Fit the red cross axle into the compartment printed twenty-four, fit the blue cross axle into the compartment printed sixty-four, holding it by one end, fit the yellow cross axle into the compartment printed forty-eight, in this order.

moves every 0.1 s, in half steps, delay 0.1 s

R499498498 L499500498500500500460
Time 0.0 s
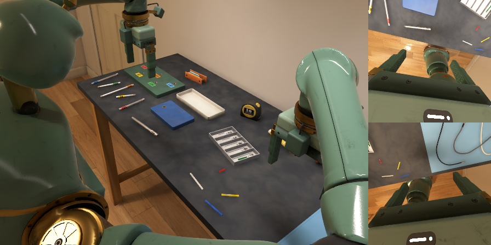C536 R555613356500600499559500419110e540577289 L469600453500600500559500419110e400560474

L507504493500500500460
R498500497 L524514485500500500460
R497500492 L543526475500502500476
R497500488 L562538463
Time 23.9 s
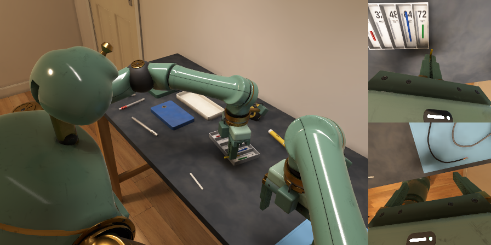C536 R551634344500600500559500419110e540599276 L536656424500600499522499402003e468604451

L510510586502474499500
L508512564503482501500
L505512542501488502500
L502508518500494500500
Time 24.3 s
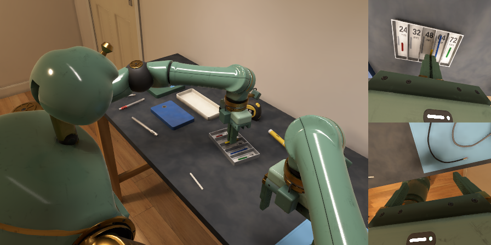C536 R551634344500600500559500419110e540599276 L538658443500600500540500408003e466607454

hold
hold
hold
hold
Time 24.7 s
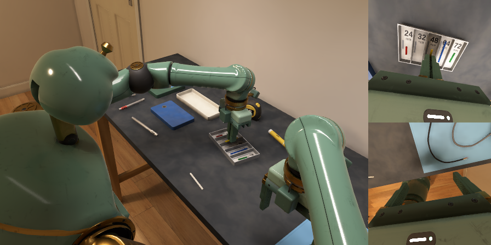C536 R551634344500600500559500419110e540599276 L538659445500600500542500409003e466608455

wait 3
L499498498
hold
L499498498
hold
L500502500
L500508500
L500516500
L500522500
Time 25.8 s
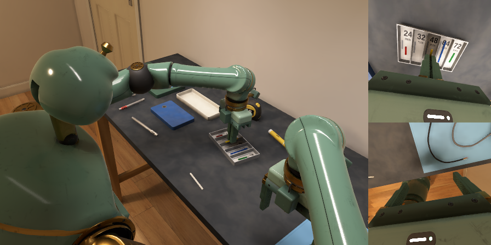C536 R551634344500600500559500419110e540599276 L539660445500600500542500409003e467608454

L500524500
L497522499
L497514499502500499500
L497508499
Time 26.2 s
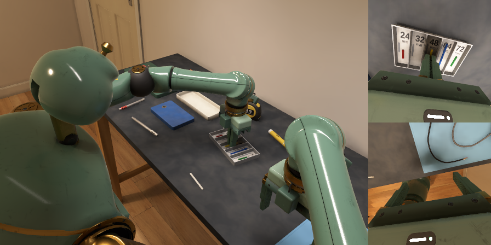C536 R551634344500600500559500419110e540599276 L539664445500600500542500409003e467611455

L500504500
hold
L499498498500500500510
L499498498500500500505
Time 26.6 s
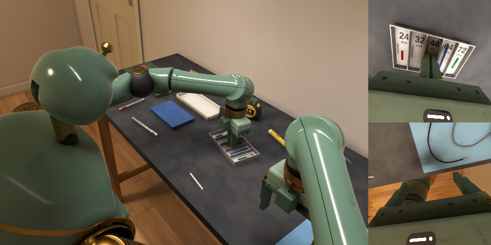C536 R551634344500600500559500419110e540599276 L539666445500600500542500409003e467611455

hold
hold
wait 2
L498490501
L498482501
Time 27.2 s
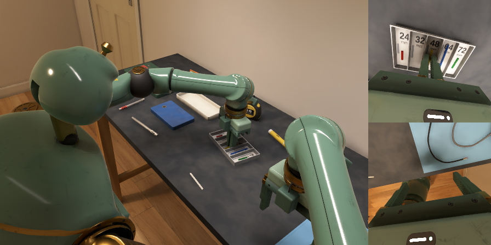C536 R551634344500600500559500419110e540599276 L539666445500600500542500409007e467611455

L499472498
L498464497500500500523
L495454496
L487450491500500500540
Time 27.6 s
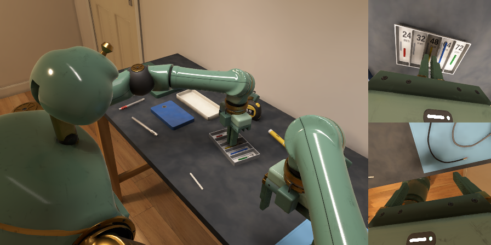C536 R551634344500600500559500419110e540599276 L539661445500600500542500409011e467609455

L476450485500500500540
L465452475500500500540
L455460467500500500540
L450468463
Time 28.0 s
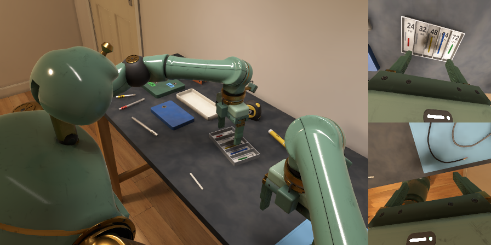C536 R551634344500600500559500419110e540599276 L534651442500600500542500409092e463602457

L455478467498500501500
L465486475
L479494485
hold
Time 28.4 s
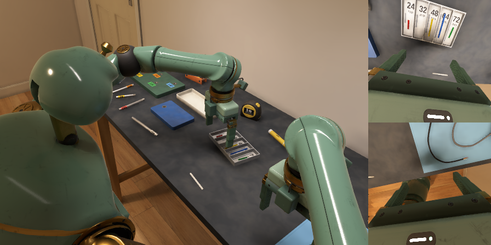C536 R551634344500600500559500419110e540599276 L525646435501600500542500409110e458597462

hold
hold
L499498498
hold
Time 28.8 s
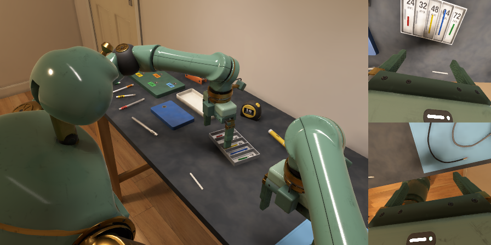C536 R551634344500600500559500419110e540599276 L524646435500600500542500409110e457596462

hold
hold
hold
hold
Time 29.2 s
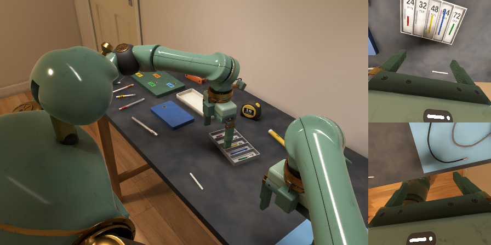C536 R551634344500600500559500419110e540599276 L524646435500600500542500409110e457596462

hold
hold
hold
hold
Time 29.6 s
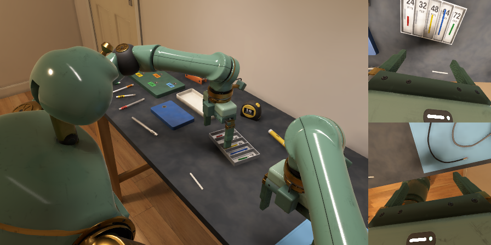C536 R551634344500600500559500419110e540599276 L524646435500600500542500409110e457596462

done
